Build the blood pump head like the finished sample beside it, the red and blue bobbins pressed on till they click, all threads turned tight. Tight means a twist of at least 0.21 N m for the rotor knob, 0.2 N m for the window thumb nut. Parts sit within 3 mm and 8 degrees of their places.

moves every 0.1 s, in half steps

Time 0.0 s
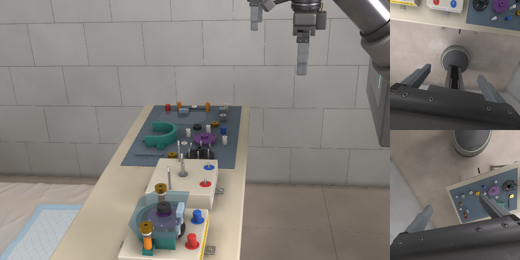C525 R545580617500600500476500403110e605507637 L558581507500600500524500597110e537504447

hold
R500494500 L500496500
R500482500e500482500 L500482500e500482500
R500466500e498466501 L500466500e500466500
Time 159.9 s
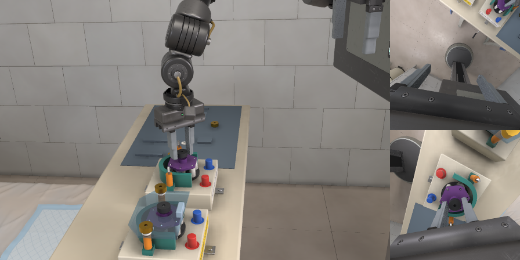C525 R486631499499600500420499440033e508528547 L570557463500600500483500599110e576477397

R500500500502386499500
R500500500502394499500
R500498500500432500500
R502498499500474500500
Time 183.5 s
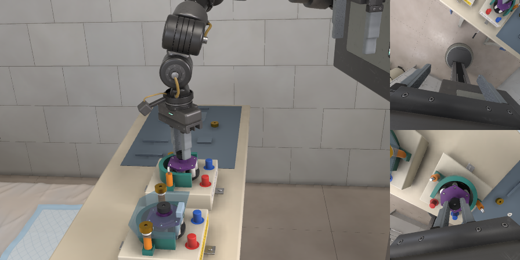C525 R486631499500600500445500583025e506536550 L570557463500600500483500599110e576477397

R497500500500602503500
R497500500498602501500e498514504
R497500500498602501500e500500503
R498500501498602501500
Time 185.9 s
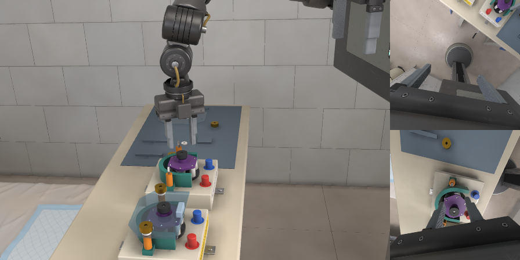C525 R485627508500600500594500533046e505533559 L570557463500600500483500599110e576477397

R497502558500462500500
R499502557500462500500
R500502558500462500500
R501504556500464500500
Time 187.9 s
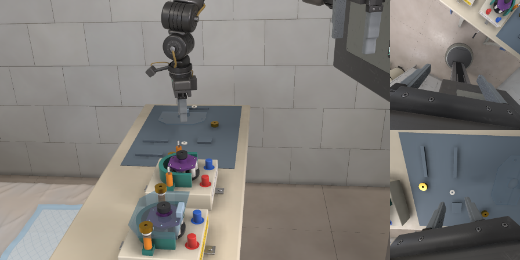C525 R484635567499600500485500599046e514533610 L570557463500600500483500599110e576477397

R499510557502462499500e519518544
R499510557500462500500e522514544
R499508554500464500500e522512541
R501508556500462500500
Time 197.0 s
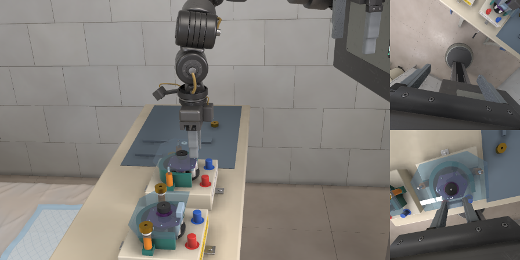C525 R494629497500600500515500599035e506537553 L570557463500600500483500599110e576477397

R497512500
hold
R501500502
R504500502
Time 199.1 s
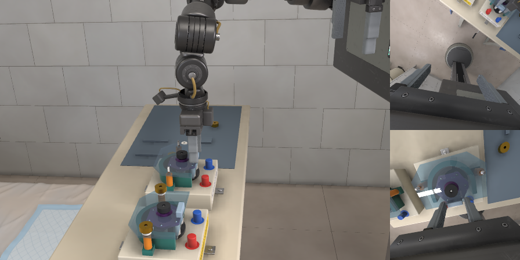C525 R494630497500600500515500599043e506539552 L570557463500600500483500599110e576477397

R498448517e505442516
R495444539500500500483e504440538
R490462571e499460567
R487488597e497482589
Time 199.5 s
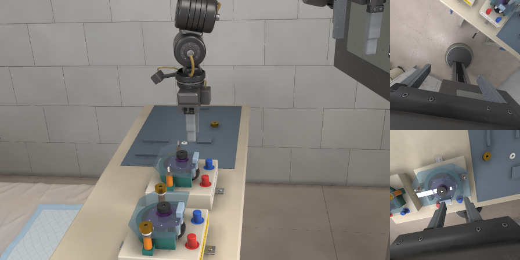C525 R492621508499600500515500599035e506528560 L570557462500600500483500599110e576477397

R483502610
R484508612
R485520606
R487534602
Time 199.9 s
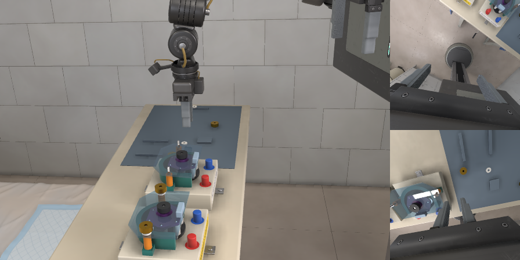C525 R489624531500600500515500599026e506528581 L570557463500600500483500599110e576477397

R489548598
R488554591e511528568
R486558592
R487558590
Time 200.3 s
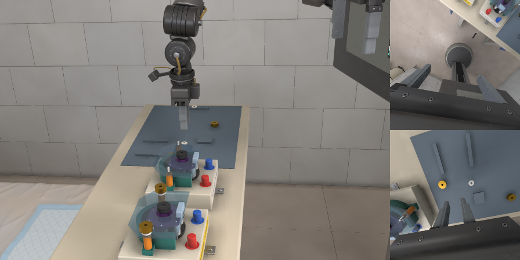C525 R486634548500600500515500599026e508534597 L570557463500600500483500599110e576477397

R490552577
R492540560
R494528543
R497518528
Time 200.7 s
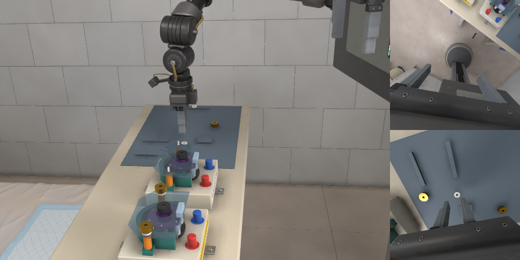C525 R484643562500600500515500599026e511540606 L570557463500600500483500599110e576477397

hold
R500502503
hold
hold
R500514500
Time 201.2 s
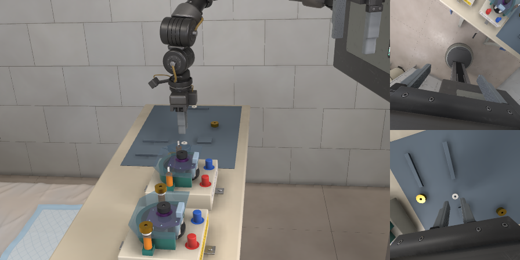C525 R484644563500600500515500599026e511541607 L570557463500600500483500599110e576477397

R500530500
R501542502
R500544500
R500534500
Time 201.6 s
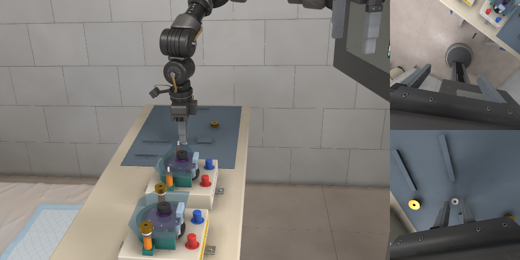C525 R484652564500600500515500599026e510547606 L570557463500600500483500599110e576477397

R502522499
hold
R500502500
hold
R500500500500500500474
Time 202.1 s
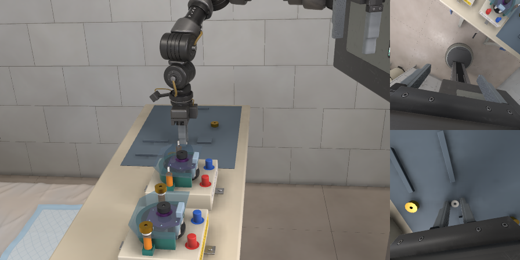C525 R484655564500600500515500599026e510549605 L570557463500600500483500599110e576477397

hold
hold
hold
hold
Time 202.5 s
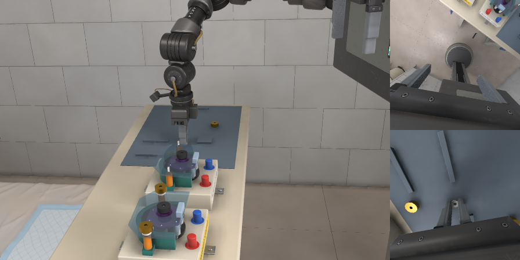C525 R484655563500600500515500599016e510549605 L570557463500600500483500599110e576477397

hold
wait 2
R499482496
R500464487
R500452467
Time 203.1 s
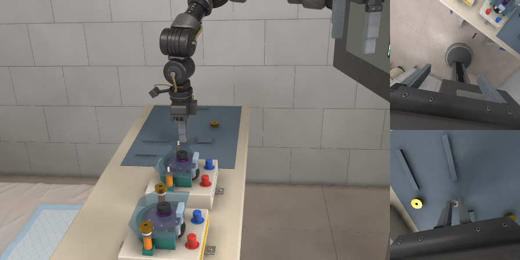C525 R484650562500600500515500599016e510546605 L570557463500600500483500599110e576477397

R501448443
R498442420
R498442410
R496440404
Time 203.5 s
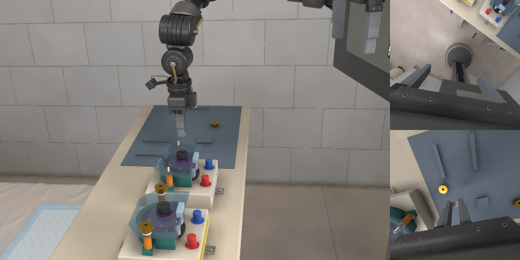C525 R484638545500600500515500599016e507540595 L570557463500600500483500599110e576477397

R497442406
R496442408
R499448412
R497464418e496476424
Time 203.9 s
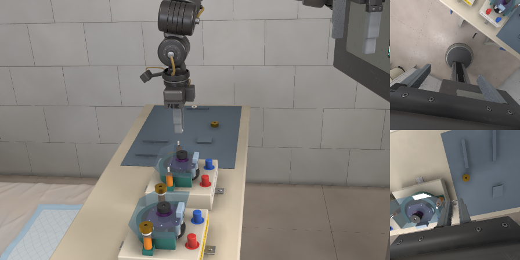C525 R483627526500600500515500599016e505534580 L570557463500600500483500599110e576477397

R497484428
R497498448
R499508470
R500508487
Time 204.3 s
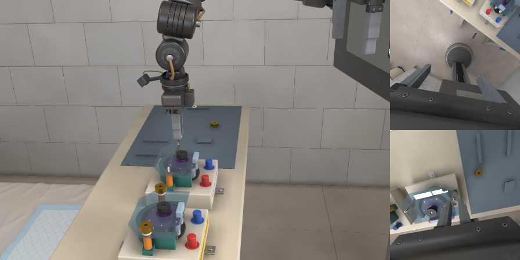C525 R483626516500600500515500599016e505533568 L570557463500600500483500599110e576477397

hold
hold
hold
R500502500500498500500
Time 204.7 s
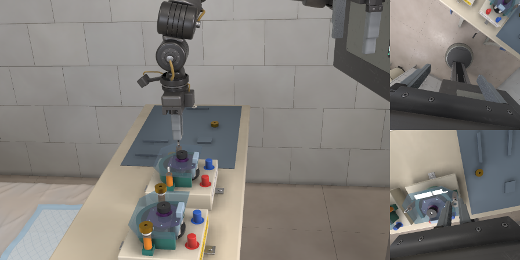C525 R483627516500600500515500599016e505533568 L570557463500600500483500599110e576477397

R500506500
R500508500
R500506500
R500506500
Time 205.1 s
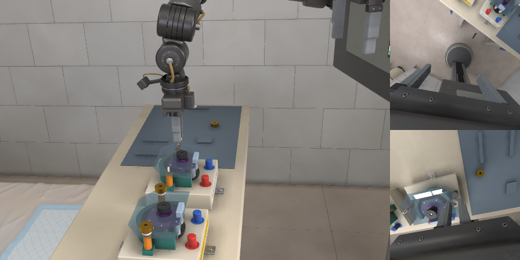C525 R483628516500600500514500599016e504534568 L570557463500600500483500599110e576477397

R500506500
R500508500
R500506500
R500504500
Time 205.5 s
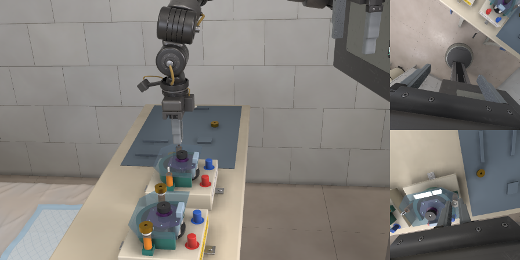C525 R483629516500600500514500599016e504535568 L570557463500600500483500599110e576477397

hold
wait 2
R501508502
R501516502
R498514501
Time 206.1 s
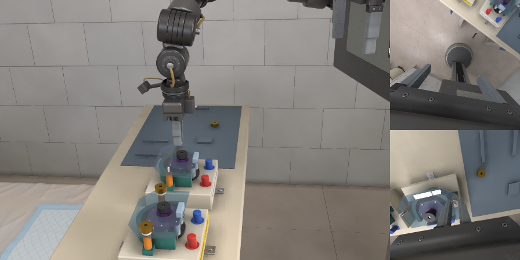C525 R483631516500600500514500599016e504536568 L570557463500600500483500599110e576477397

R496504501
R501500502
R504500502
R504500499
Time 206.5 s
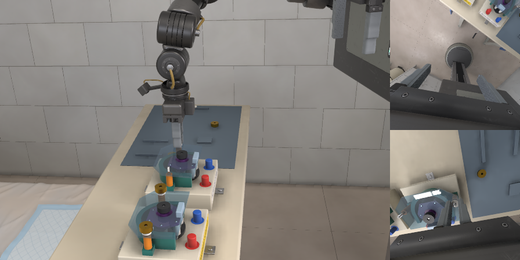C525 R483632516500600500514500599016e504537568 L570557463500600500483500599110e576477397

R502502496
R500502497
R500502500
hold
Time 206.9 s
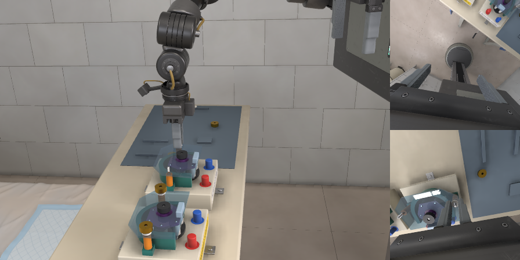C525 R483632516500600500514500599016e504537567 L570557463500600500483500599110e576477397

hold
hold
R498500501500500500510
R500500503500500500509
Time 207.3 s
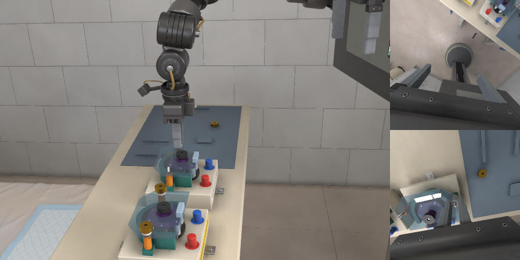C525 R483632516500600500514500599016e504537567 L570557463500600500483500599110e576477397

R501500502
hold
hold
hold
hold
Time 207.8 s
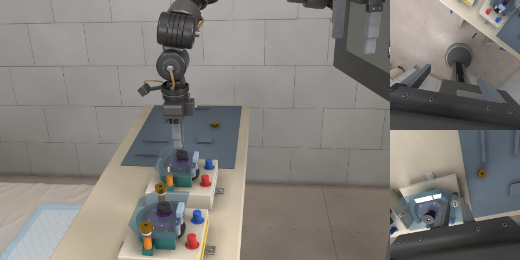C525 R483632516500600500514500599025e504537568 L570557463500600500483500599110e576477397

hold
R500482500
R501466507
R504468538
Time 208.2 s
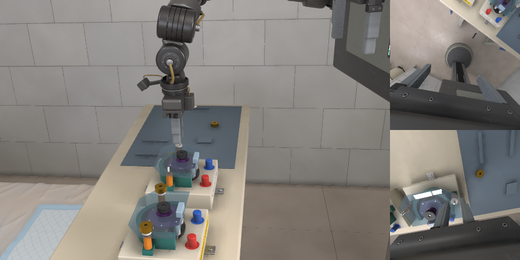C525 R483628517500600500514500599025e504535568 L570557463500600500483500599110e576477397

R507484571
R509500598
R508514611e513498597
R509518615e519498602
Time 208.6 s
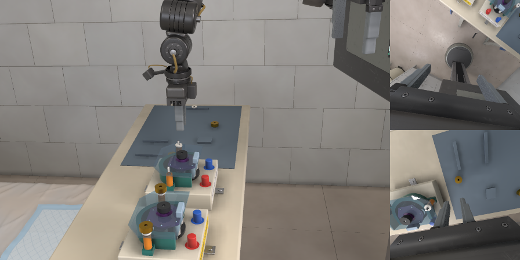C525 R485629538500600500514500599025e506533586 L570557463500600500483500599110e576477397

R511518614
R511518611
R510518612
R509518615
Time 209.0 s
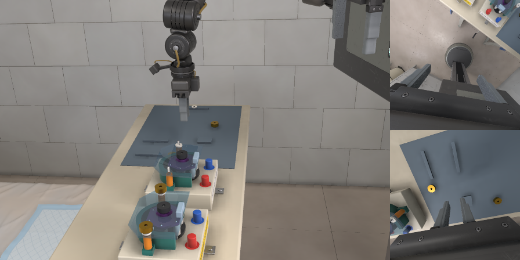C525 R487632562500600500514500599025e512535607 L570557463500600500483500599110e576477397

R511518614
R509518615e546506581
R510518612e547504572
R511518611e551510572
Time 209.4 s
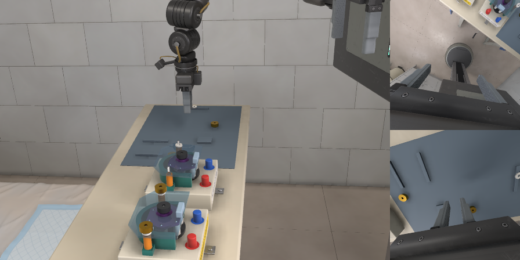C525 R489637586500600500514500599025e522537625 L570557463500600500483500599110e576477397

R510518609e557528575
R511518614
R509518615
R510518612
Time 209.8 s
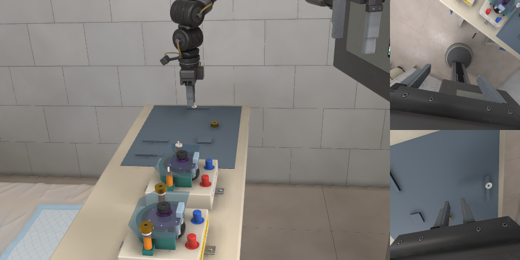C525 R491640610500600500514500599025e533542639 L570557463500600500483500599110e576477397

R509516608e550524544
R508514593
R508512578
R505508555
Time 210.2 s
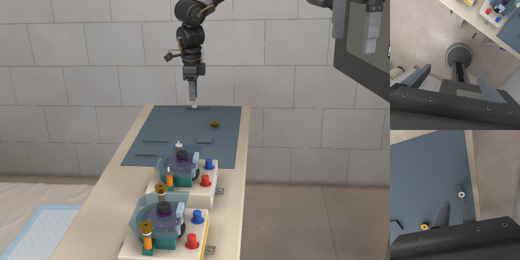C525 R492643627500600500514500599025e542546647 L570557463500600500483500599110e577477397

R503506536
R501502517
R501500504
hold
hold
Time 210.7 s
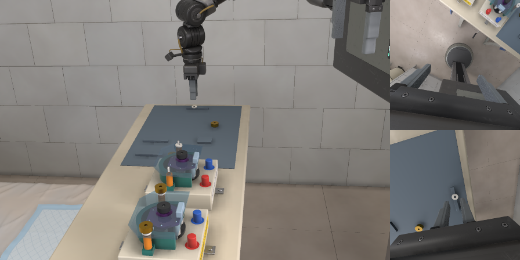C525 R492644632500600500514500599025e544546648 L570557463500600500483500599110e576477397

R500514500
R500528500
R500536500
R497534500
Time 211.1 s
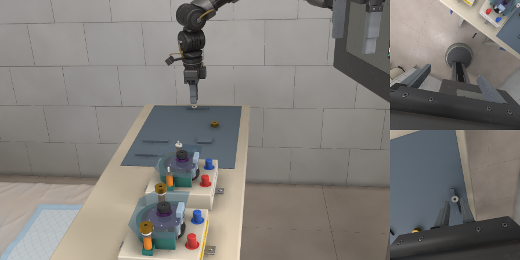C525 R493649632500600500514500599025e543548647 L570557463500600500483500599110e576477397

R499526498
R502516499
R500508500
hold
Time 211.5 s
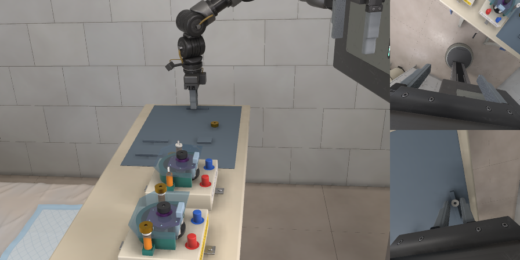C525 R492653632500600500514500599025e542550646 L570557463500600500483500599110e576477397

hold
R500500500500502500475
hold
hold
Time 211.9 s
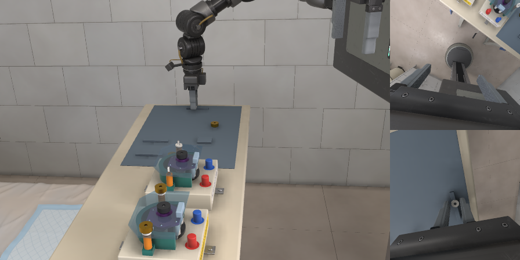C525 R492653632500600500515500599019e542550646 L570557463500600500483500599110e576477397

R502498499
hold
hold
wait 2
R499484493
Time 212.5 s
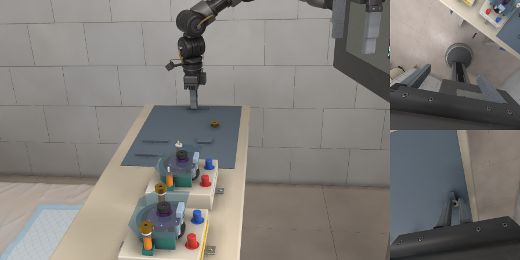C525 R492653632500600500515500599017e542550646 L570557463500600500483500599110e576477397

R498470481
R496468452
R494474425
R490476403e462484471
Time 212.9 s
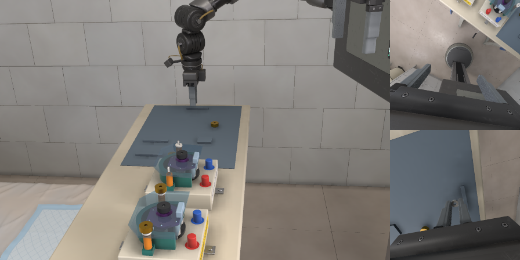C525 R492647623500600500515500599017e540548645 L570557463500600500483500599110e576477397

R488478392e452484459
R489478389e451488457
R490478391e450490453
R490476391e447486443
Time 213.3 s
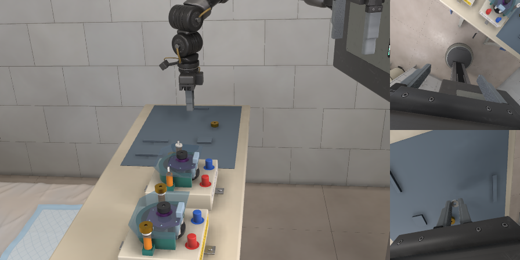C525 R489642600500600500515500599017e530545636 L570557463500600500483500599110e576477397

R489478389
R489478389
R490476391
R490478391
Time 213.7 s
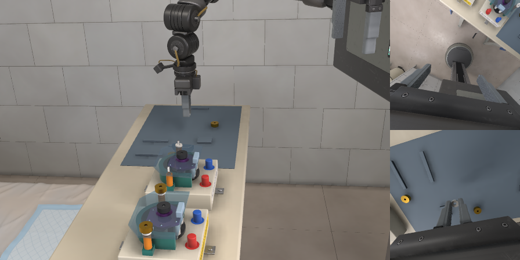C525 R487637577500600500515500599017e519543621 L570557463500600500483500599110e576477397

R490478391
R490478391e459482415
R490478391
R489476389e467474404
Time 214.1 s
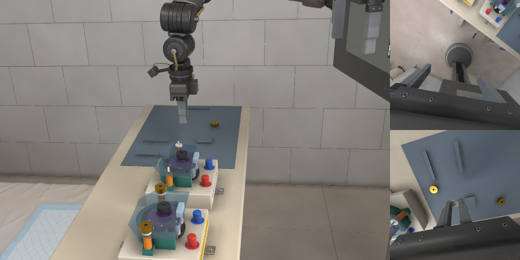C525 R485633554500600500515500599017e510540603 L570557463500600500483500599110e576477397

R489476389e472470397
R490476391e479476402
R489478389498498501500e483488398
R490482391e489492396
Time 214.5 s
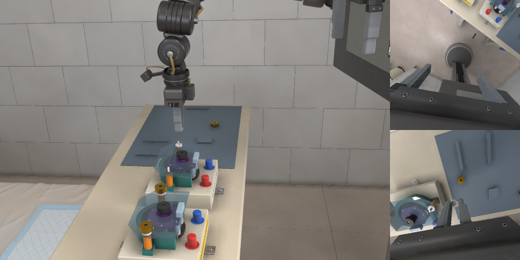C525 R483628530500600500514500599017e505535581 L570557463500600500483500599110e576477397

R490484391
R489488389
R489494389
R489498386
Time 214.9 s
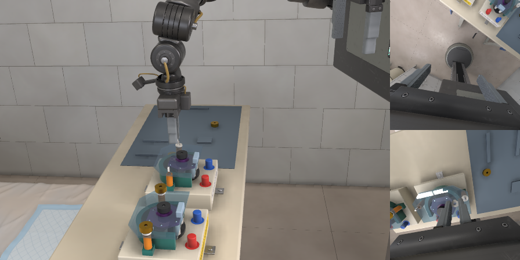C525 R481626510500600500514500599017e505535559 L570557463500600500483500599110e576477397

R488500392
R491504408
R494504425
R495504448
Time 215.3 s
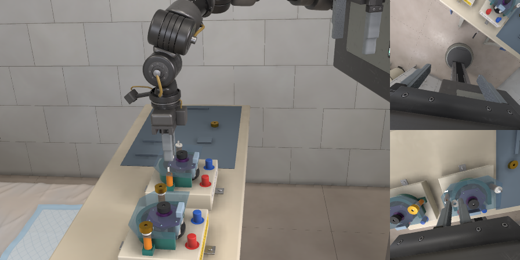C525 R479626487500600500514500599017e510538537 L570557463500600500483500599110e576477397

R495502468
R497500487
R500500497
hold
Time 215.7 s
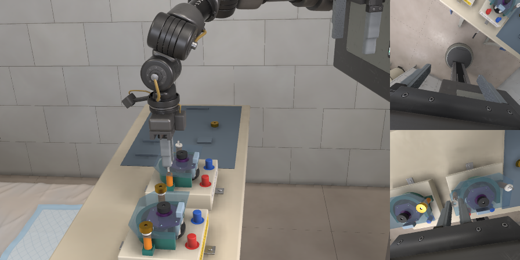C525 R478626482499600500514500599017e512539531 L570557463500600500483500599110e576477397

R500500500
hold
hold
R501504502
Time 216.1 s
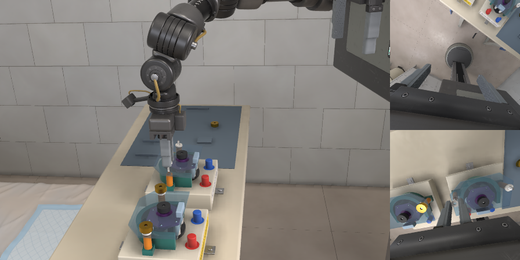C525 R478626482500600500514500599017e512539531 L570557463500600500483500599110e576477397

R500506503
R498508501
R498506501
R500506500
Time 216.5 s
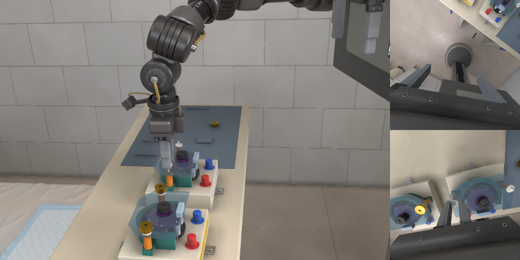C525 R478628482500600500514500599017e512540531 L570557463500600500483500599110e576477397

R500506500
R502508499
R500506500
R500504500
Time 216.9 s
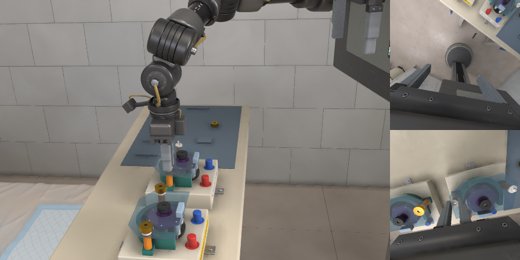C525 R478629482500600500514500599017e512541531 L570557463500600500483500599110e576477397

hold
hold
hold
R500508500
R500516500
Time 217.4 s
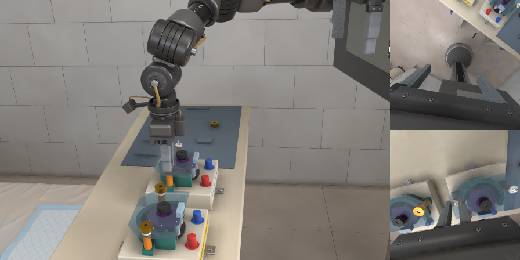C525 R478630482500600500514500599017e512542531 L570557463500600500483500599110e576477397

R498512501
R497504502
R500500503
R504502502
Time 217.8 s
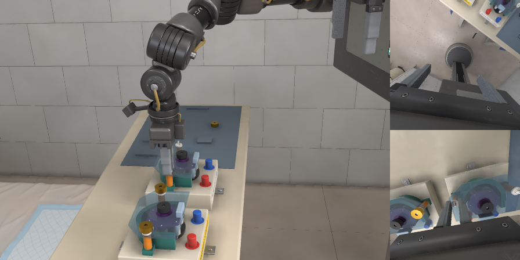C525 R478632483500600500514500599017e512543531 L570557463500600500483500599110e576477397

R504502499
R502502496
R500502497
R500502500
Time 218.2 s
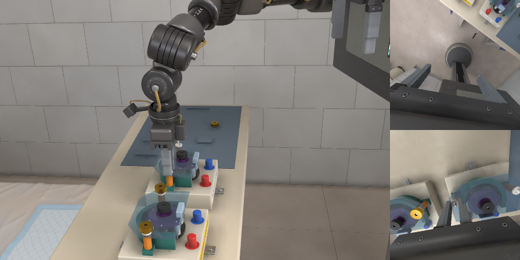C525 R478632482500600500514500599017e512543530 L570557463500600500483500599110e576477397

hold
hold
hold
R500500500500500500510
R500500500500500500508
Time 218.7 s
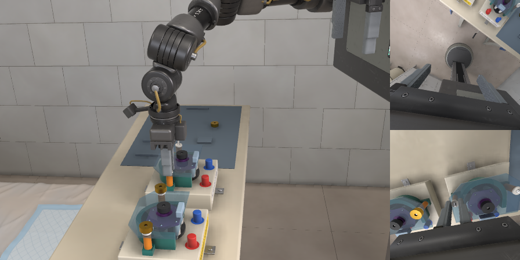C525 R478632482499600500514500599017e512543530 L570557463500600500483500599110e576477397

hold
hold
hold
hold
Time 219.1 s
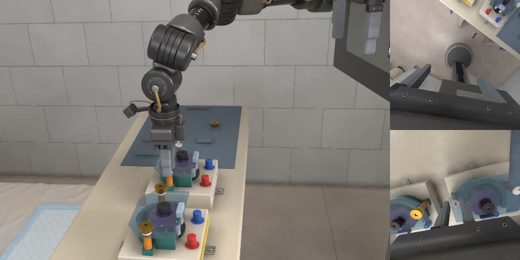C525 R478632482499600500514500599025e512544530 L570557463500600500483500599110e576477397

hold
hold
R500482503
R500466510500498500510
